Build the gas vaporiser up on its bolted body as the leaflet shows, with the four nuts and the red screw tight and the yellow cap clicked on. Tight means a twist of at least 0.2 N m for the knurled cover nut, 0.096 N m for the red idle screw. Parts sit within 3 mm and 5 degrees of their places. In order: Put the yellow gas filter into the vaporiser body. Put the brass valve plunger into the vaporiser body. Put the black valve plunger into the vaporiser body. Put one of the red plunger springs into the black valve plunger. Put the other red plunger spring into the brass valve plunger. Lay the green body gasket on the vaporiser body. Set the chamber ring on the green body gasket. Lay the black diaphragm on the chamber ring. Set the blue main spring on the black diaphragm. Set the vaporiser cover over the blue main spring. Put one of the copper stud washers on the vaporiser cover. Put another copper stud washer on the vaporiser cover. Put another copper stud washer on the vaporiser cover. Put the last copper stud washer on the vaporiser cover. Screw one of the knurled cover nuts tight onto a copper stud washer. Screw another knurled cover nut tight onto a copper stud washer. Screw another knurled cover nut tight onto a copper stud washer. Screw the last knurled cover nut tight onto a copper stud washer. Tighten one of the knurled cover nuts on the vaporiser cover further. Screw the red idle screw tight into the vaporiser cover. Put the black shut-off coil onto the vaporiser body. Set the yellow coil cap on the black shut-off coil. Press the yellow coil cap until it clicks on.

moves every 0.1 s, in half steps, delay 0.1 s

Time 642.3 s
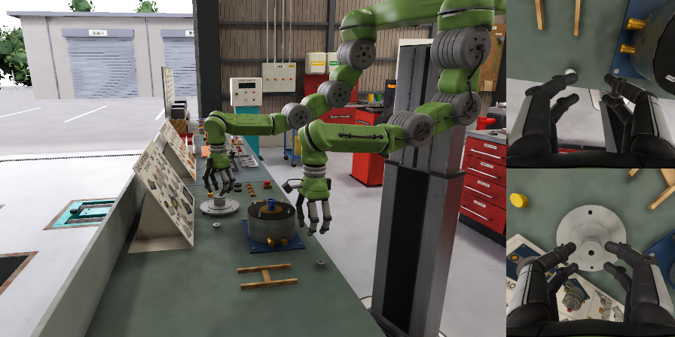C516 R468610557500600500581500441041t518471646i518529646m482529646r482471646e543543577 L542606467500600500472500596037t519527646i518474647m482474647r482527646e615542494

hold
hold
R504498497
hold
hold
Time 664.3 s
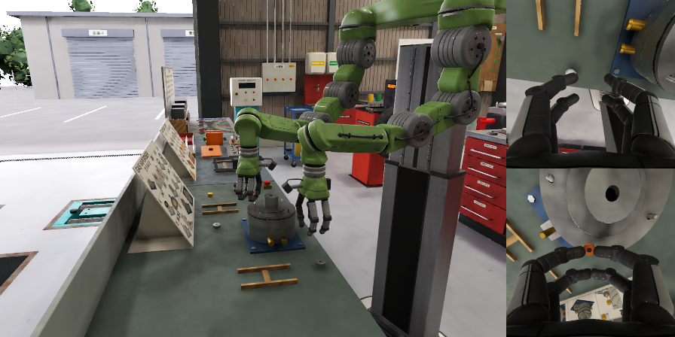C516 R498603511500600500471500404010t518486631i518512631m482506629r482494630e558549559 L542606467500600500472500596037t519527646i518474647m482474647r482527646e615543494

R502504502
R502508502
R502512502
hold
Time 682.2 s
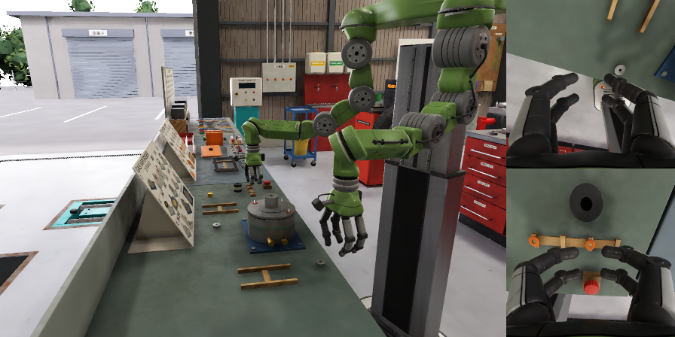C516 R501624616500600500475500597029t518478631i518522630m482522630r482478630e576554599 L556606441500600500458500591037t519527646i518474647m482474647r482527646e619542485

R504532499
R502524500
R502512500
hold
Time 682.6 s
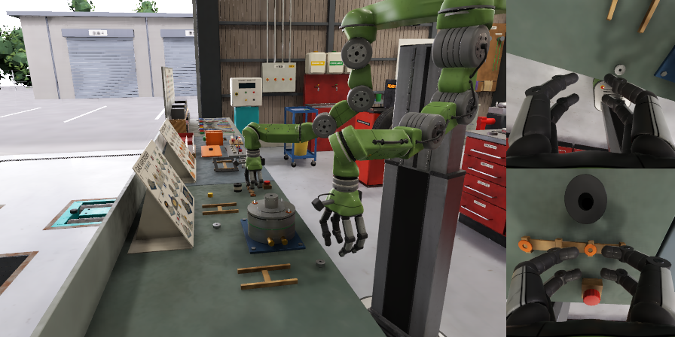C516 R501630616500600500475500597029t518478631i518522630m482522630r482478630e575556599 L556606441500600500458500591037t519527646i518474647m482474647r482527646e619542485

hold
R504498501
R505498503
hold
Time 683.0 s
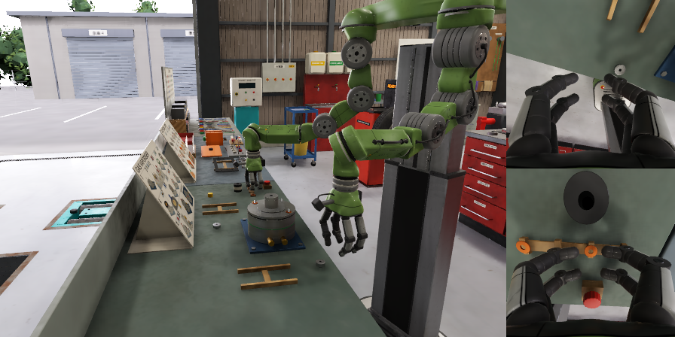C516 R501630616500600500475500597029t518478631i518522630m482522630r482478630e575556599 L556606441500600500458500591037t519527646i518474647m482474647r482527646e619542485

hold
hold
Rt500507500i500496500m500496500r500504500
hold
Ri500496501m500496501r500504501
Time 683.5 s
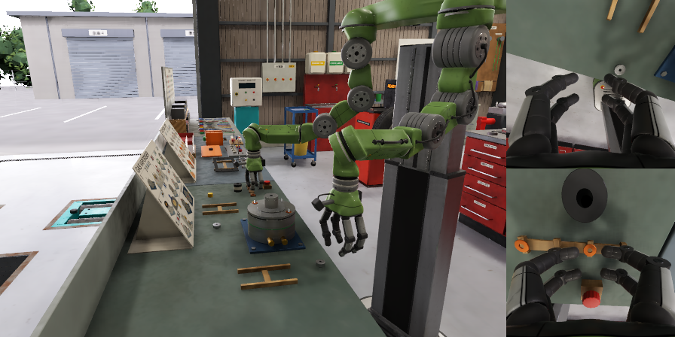C516 R501630616500600500475500597026t518479631i518521630m482521630r482479630e576556599 L556606441500600500458500591037t519527646i518474647m482474647r482527646e619542485

Rt500503500i500496501m500496501r500504501
Ri500495500m500495500r500505500
Rt501502500i500495500m500495500r500505500
Rt501503500i500495500m500495500r500505500
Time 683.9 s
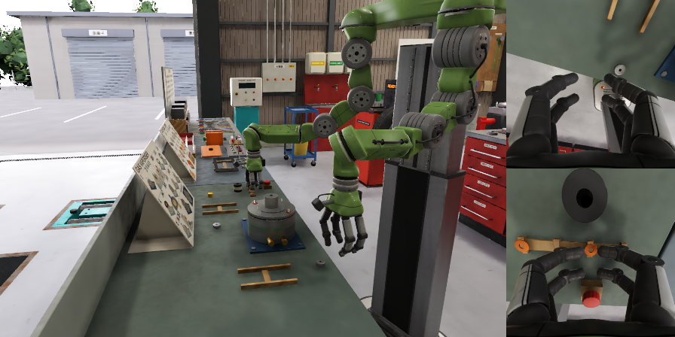C516 R501630616500600500475500597014t518485631i518516631m482515631r482485631e576556599 L556606441500600500458500591037t519527646i518474647m482474647r482527646e619542485

Rt500498500i500500499m500495500r500505500
Rm500495500r500505500
Rm500495500r500505500
Ri500501500m500495500r500505500
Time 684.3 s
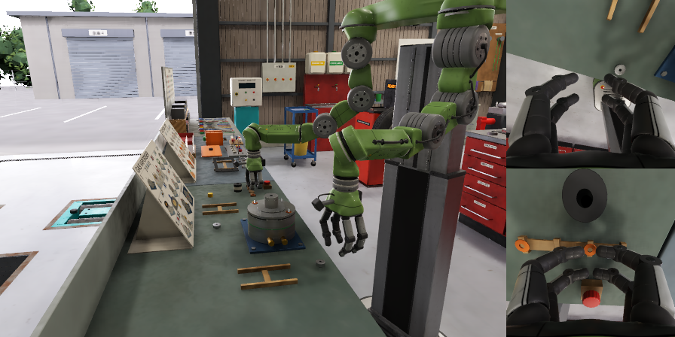C516 R501630616500600500475500597015t518484631i518515630m482510631r482490631e576556599 L556606441500600500458500591037t519527646i518474647m482474647r482527646e619542485

Rt500503499i500498500m500498499r500502499
R502498500t500506498i500494498m500495497r500504497
Rt500506500i500496500m500497499r500503499
Rt500501500i500499500m500497499r500503499
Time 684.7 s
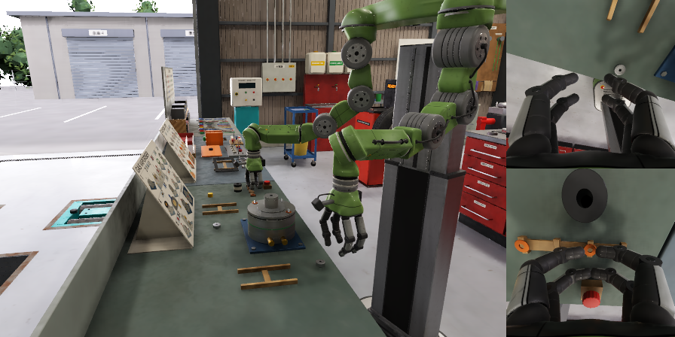C516 R501630616500600500475500597012t518486630i518514630m482506631r482493630e576556599 L556606441500600500458500591037t519527646i518474647m482474647r482527646e619542485

Rt500502499i500496498m500495497r500506497
R502494500i500495497
R502480500t500503499i500494498m500493497r500507497
R504466489
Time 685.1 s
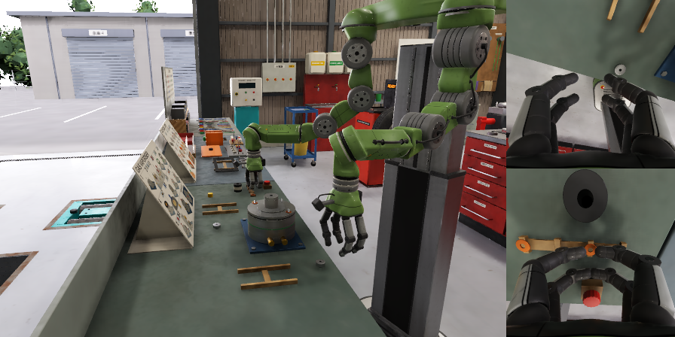C516 R501630616500600500475500597010t518487630i518514630m482506630r482494630e576556599 L556606441500600500458500591037t519527646i518474647m482474647r482527646e619542485

R512458467
R520456439
R526458417500498500500
R530464404
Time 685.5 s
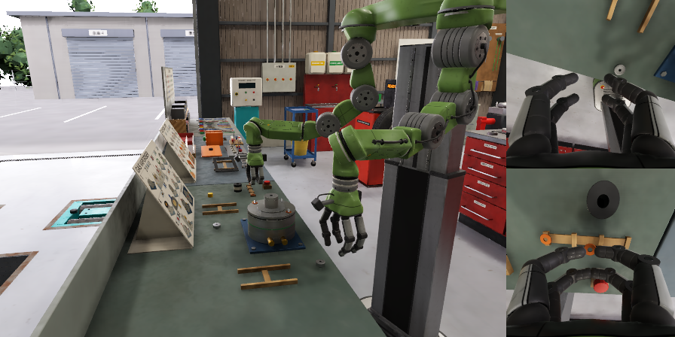C516 R503622610500600500475500597010t518487631i518513631m482506631r482494631e579555596 L555606441500600500458500591037t519527646i518474647m482474647r482527646e619542485

R529468400500498498500
R529468398500498498500
R527468399
R529470398498496498500
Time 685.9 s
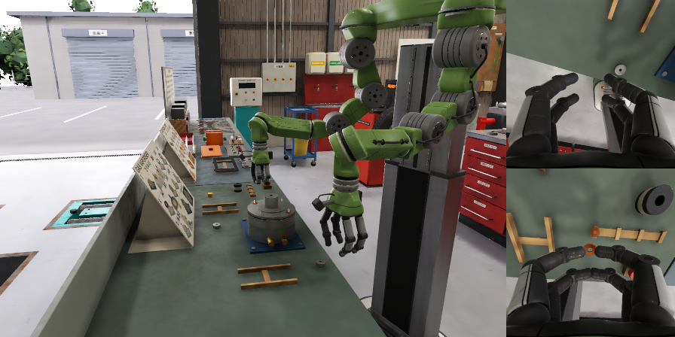C516 R509615590500600501473499596010t518487631i518513631m482506631r482494631e586554592 L556606441500600500458500591037t519527646i518474647m482474647r482527646e619542485

R529468400
R529468400
R529468398498498500500
R529468398
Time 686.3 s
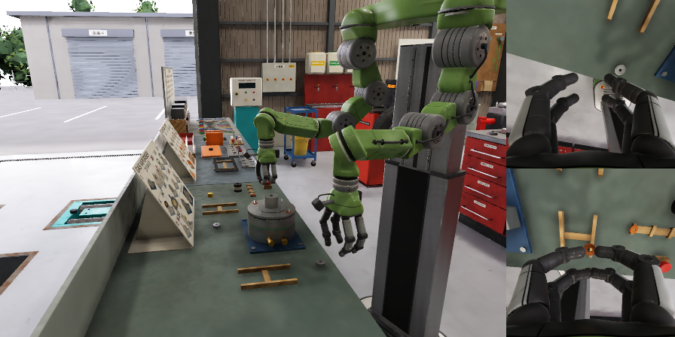C516 R514608569500600501472499596010t518487631i518513631m482506631r482494631e589553589 L556606441500600500458500591037t519527646i518474647m482474647r482527646e619542485

R529466398498498498500
R529468398498498498500
R529468398
R527468401500498500500
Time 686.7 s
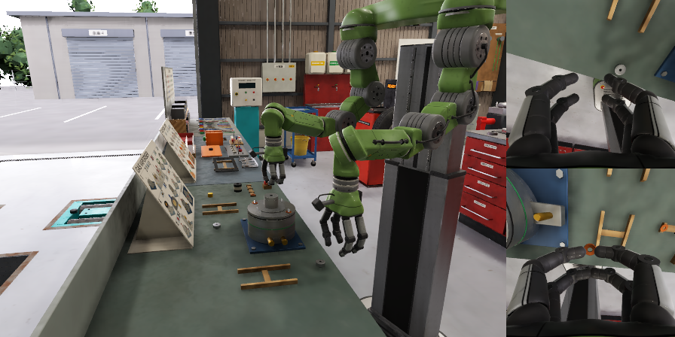C516 R520602548500600501470499595010t518487631i518513631m482506631r482494631e587551585 L556606441500600500458500591037t519527646i518474647m482474647r482527646e619542485

R527466401
R529468400498498498500
R528470403498496498500
R523486422
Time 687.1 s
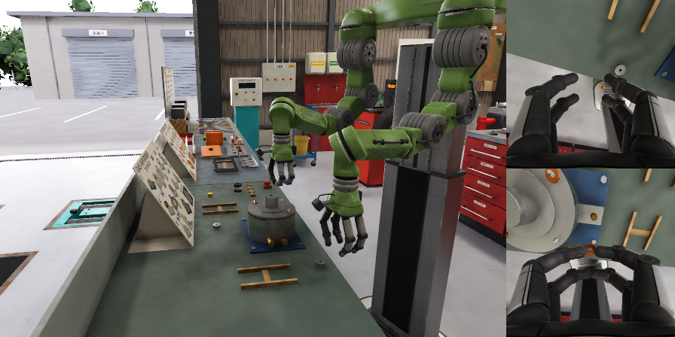C516 R525596527500600501469499595010t518487631i518513631m482506631r482494631e583548577 L556606441500600500458500591037t519527646i518474647m482474647r482527646e619542485

R515508452
R506518480
R504512497
hold
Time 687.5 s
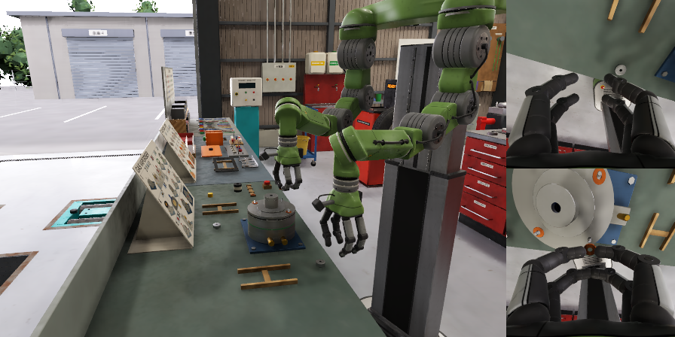C516 R529596515500600501468499595010t518487631i518513631m482506631r482494631e580548571 L556606441500600500458500591037t519527646i518474647m482474647r482527646e619542485

R501500504498500500500
hold
hold
hold
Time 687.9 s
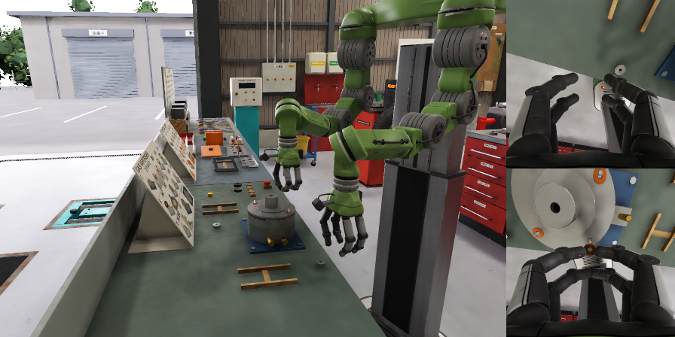C516 R529596516500600500468500595010t518487631i518513631m482506631r482494631e581548571 L556606441500600500458500591037t519527646i518474647m482474647r482527646e619542485

hold
R501498504
hold
hold
hold
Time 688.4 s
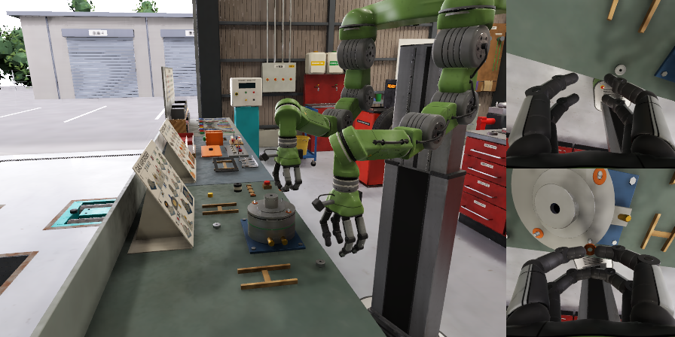C516 R529596516500600500468500595010t518487631i518513631m482506631r482494631e581548571 L556606441500600500458500591037t519527646i518474647m482474647r482527646e619542485

R502514502
R504528499
R504530501
R502522502
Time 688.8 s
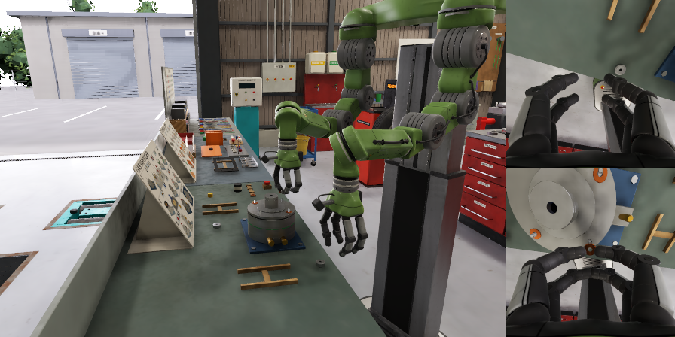C516 R529599516500600500468500595010t518487631i518513631m482506631r482494631e581549571 L556606441500600500458500591037t519527646i518474647m482474647r482527646e619542485

R502514502
R500508502
hold
R502500502
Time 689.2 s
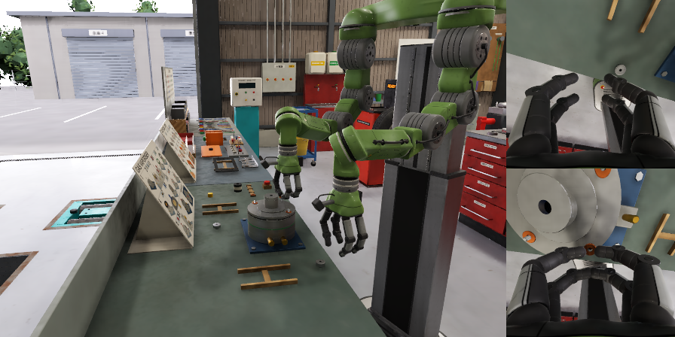C516 R529603515500600500468500595010t518487631i518513631m482506631r482494631e581551571 L556606441500600500458500591037t519527646i518474647m482474647r482527646e619542485

R502500502
hold
hold
R500500502
R503502504
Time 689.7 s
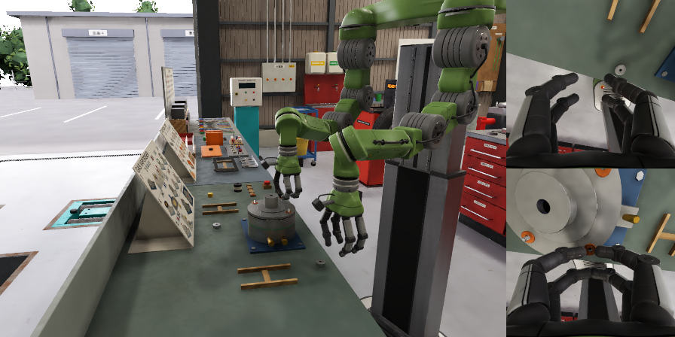C516 R529603515500600500468500595010t518487631i518513631m482506631r482494631e581551572 L556606441500600500458500591037t519527646i518474647m482474647r482527646e619542485

R503504504
R502506502
R500510502
R500512502
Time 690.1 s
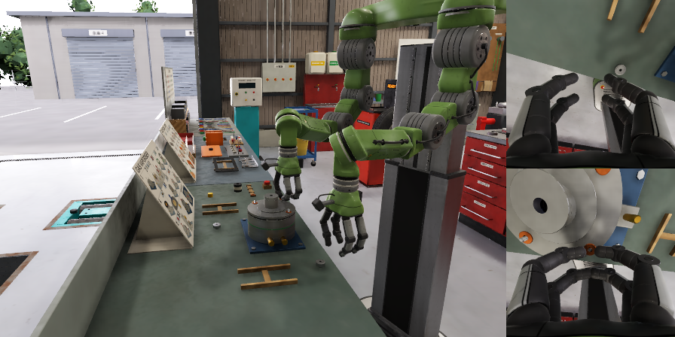C516 R529604516500600500468500595010t518487631i518513631m482506631r482494631e581551572 L556606441500600500458500591037t519527646i518474647m482474647r482527646e619542485

hold
hold
hold
Rt500502499i500498499m500497498r500503498 L521498482500492500500
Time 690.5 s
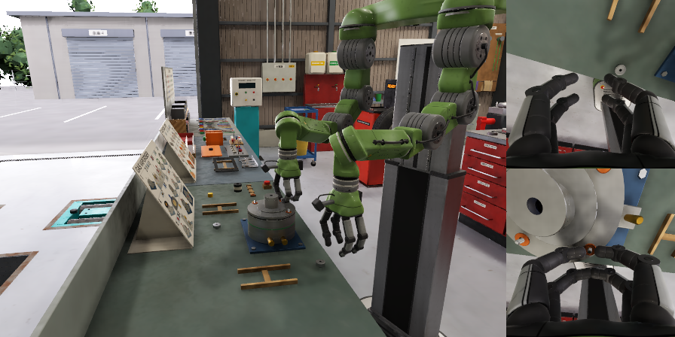C516 R529606516500600500468500595010t518487631i518513631m482506631r482494631e581552572 L556606441500600500458500591037t519527646i518474647m482474647r482527646e619542485

Rt500500501i500499500m500499500r500501500 L541498459500486500500
Rt500499500i500501500m500501500r500499500 L556498442500480500500
R502498502500498500500t500498500i500502500m500502500r500498500 L560498435500478500500
Rt500497499i500503500m500502499r500498499 L560498435500478498500
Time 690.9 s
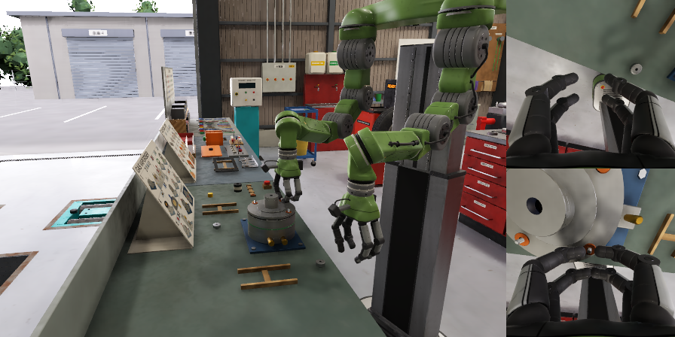C516 R529606516500600500468500595011t518486631i518513631m482507632r482493632e581552572 L564606432500600501448499585037t519527646i518474647m482474647r482527646e622543483

R501496504t500494499i500506500m500509499r500491499 L557498440498478498500
R498476513t500490501i500510500m500514500r500486500 L546498452498482500500
R493458528500502502500t500494500i500507500m500512500r500488500 L534498467498488500500
R483474560t500498500i500503500 L519498484
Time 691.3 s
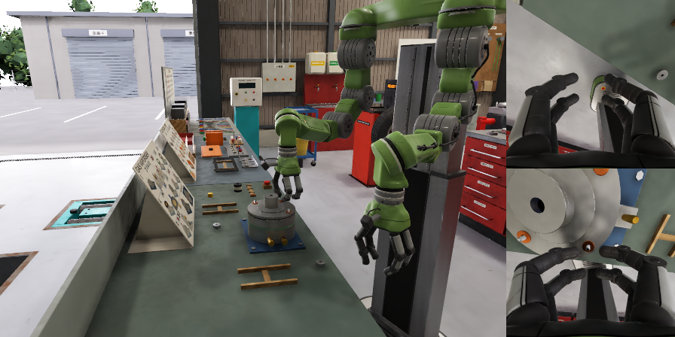C516 R528603517500600500467500594027t518478631i518521631m482517631r482483631e581551572 L574606420499600501437499577037t519527646i518474647m482474647r482527646e625543479

R475504591500502500500 L509498496500498498500
R470524606500502498500t500501500
R468526606 L499498504
R468528604502502500500
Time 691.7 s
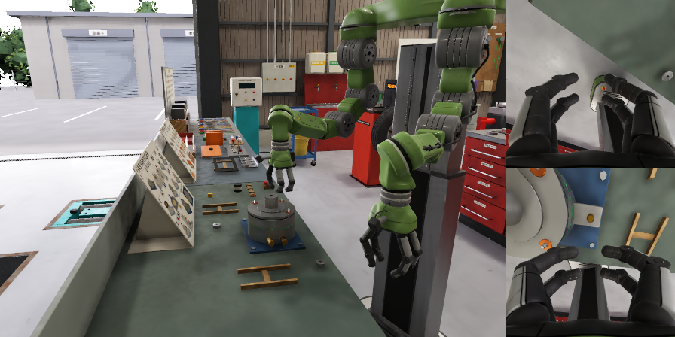C516 R522604537500600499468501595029t518478631i518522631m482522631r482478631e585552582 L576606419500600500435500576037t519527646i518474647m482474647r482527646e626542478

R470528604
R472528604502502502500
R472528604
R470528604502504502500
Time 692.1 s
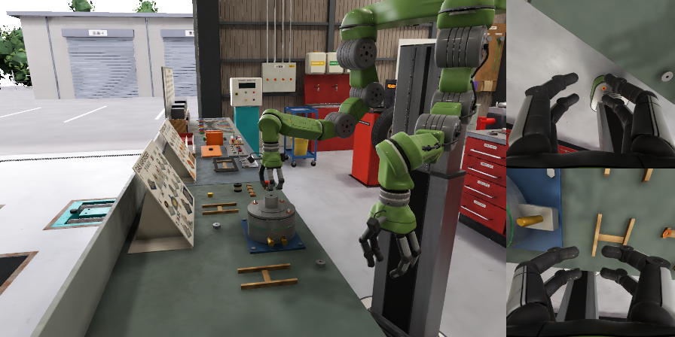C516 R517609556500600499470501595029t518478631i518522631m482522631r482478631e587553586 L576606419500600500435500576037t519527646i518474647m482474647r482527646e625542478

R470526604
R470528604
R469528602500502500500
R469528600
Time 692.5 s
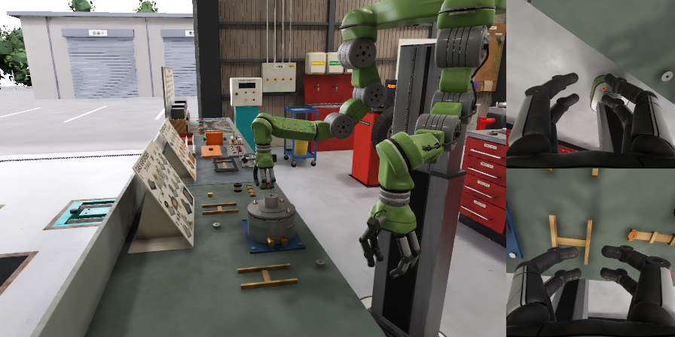C516 R510615577500600499471501596029t518478631i518522631m482522631r482478631e587555590 L576606419500600500435500576037t519527646i518474647m482474647r482527646e625542478

R472528593
R481532569
R489532539502502502500
R497522517
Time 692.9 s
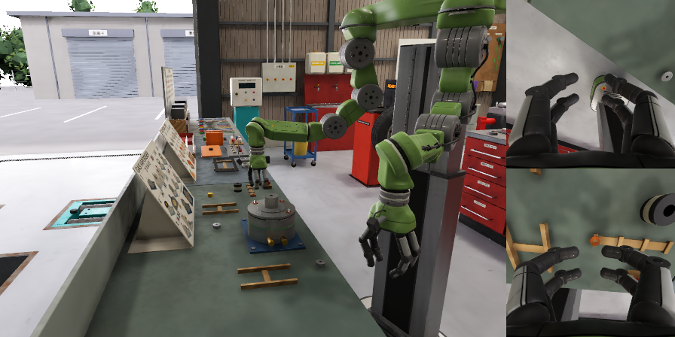C516 R505622593501600499472501596029t518478631i518522631m482522631r482478631e582556593 L576606419500600500435500576037t519527646i518474647m482474647r482527646e625542478

R501508504
hold
hold
hold
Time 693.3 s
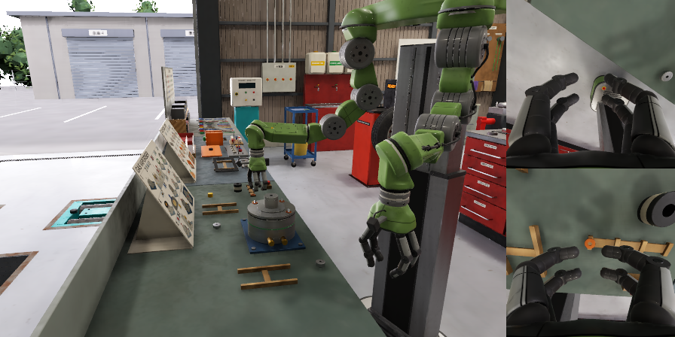C516 R505624594500600500473500596029t518478631i518522631m482522631r482478631e582556593 L576606419500600500435500576037t519527646i518474647m482474647r482527646e625542478

hold
hold
L500498502
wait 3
R502514502
R502530502
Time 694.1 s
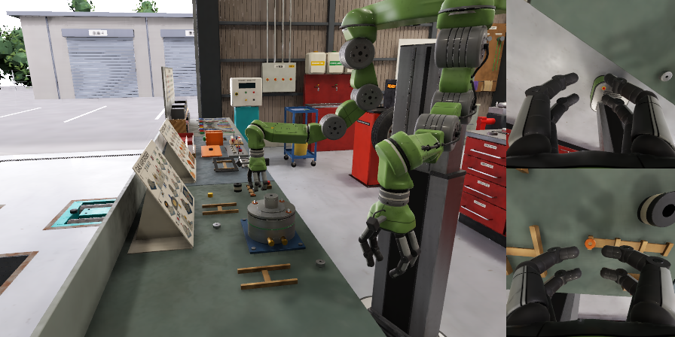C516 R505624594500600500473500596029t518478631i518522631m482522631r482478631e582556593 L576606419500600500435500576037t519527646i518474647m482474647r482527646e625542478

R502534502
R500524502
R500512500
hold
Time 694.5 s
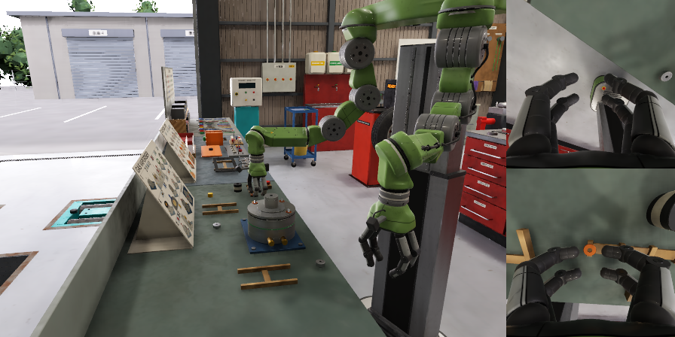C516 R504630594500600500473500596029t518478631i518522631m482522631r482478631e581558593 L576606419500600500435500576037t519527646i518474647m482474647r482527646e625542478

hold
hold
R502498502t500505500i500495500m500495500r500505500
hold
Rt500505500i500495500m500495500r500505500
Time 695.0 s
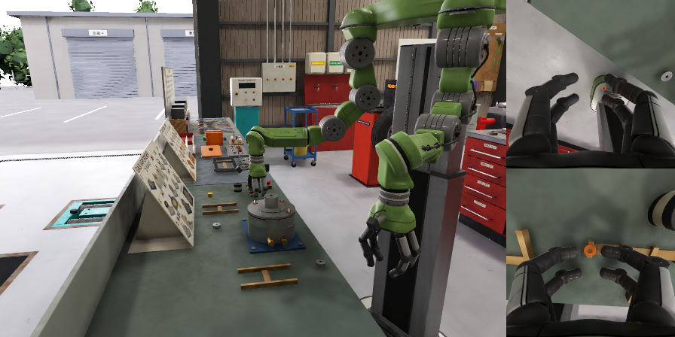C516 R505630594500600500473500596024t518481631i518520631m482520631r482480631e581558593 L576606419500600500435500576037t519527646i518474647m482474647r482527646e625542478

R502500502i500495500m500495500r500505500
Rt500502500i500495500m500495500r500505500
Rt500503500i500495500m500495500r500505500
Rt500501500i500499500m500494500r500505500
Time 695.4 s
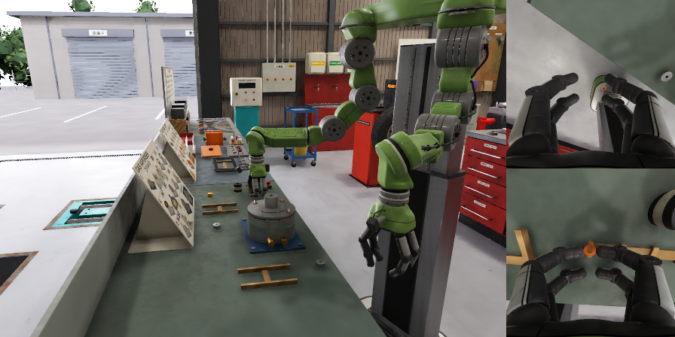C516 R505630594500600500473500596014t518484631i518514631m482513631r482487631e582558593 L576606419500600500435500576037t519527646i518474647m482474647r482527646e625542478

Rt500499500m500495500r500505500
Rt500498499m500494499r500505499
Rm500495499r500505499
Rt500503499i500497499m500498499r500502499
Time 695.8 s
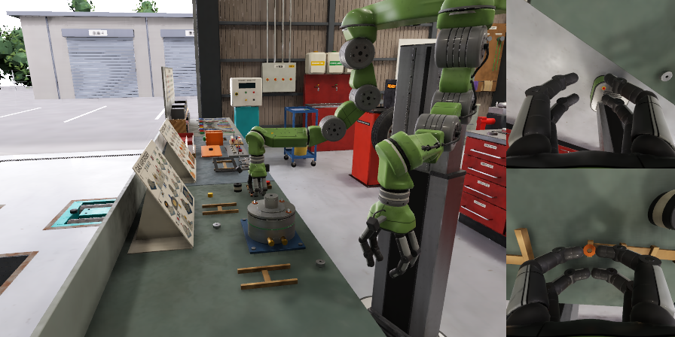C516 R505630594500600500473500596015t518483631i518514631m482507631r482492631e582558593 L576606419500600500435500576037t519527646i518474647m482474647r482527646e625542478

Rt500506498i500493497m500496497r500504497
R502490500r500504497
R502478500i500494497m500496497
R508466490t500504499i500495498m500496498r500504498
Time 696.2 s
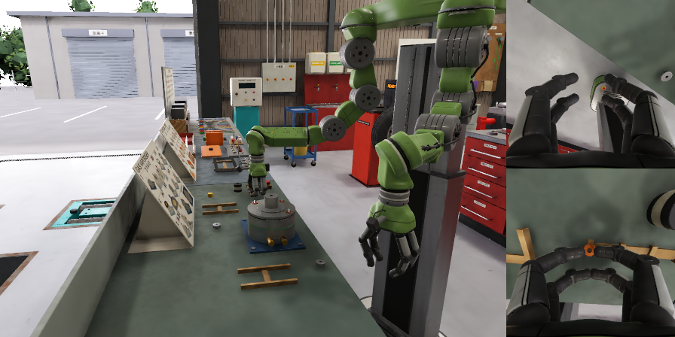C516 R505629594500600500473500596010t518486630i518512630m482506629r482493629e582558593 L576606419500600500435500576037t519527646i518474647m482474647r482527646e625542478

R517456474
R529454449
R537458427
R539464411
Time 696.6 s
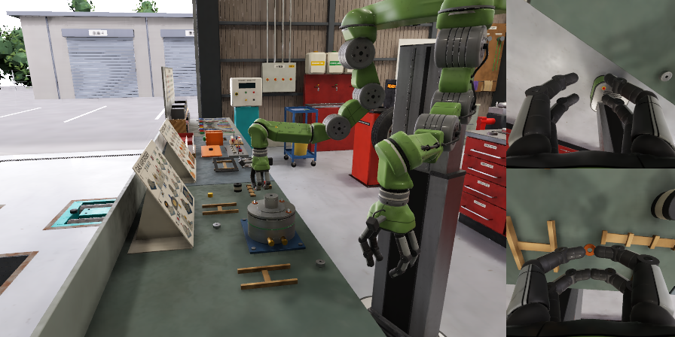C516 R509620587499600500473500596010t518486631i518512631m482506629r482494629e585556592 L576606419500600500435500576037t519527646i518474647m482474647r482527646e625542478

R534464404
R527464401
R525466401
R527468401
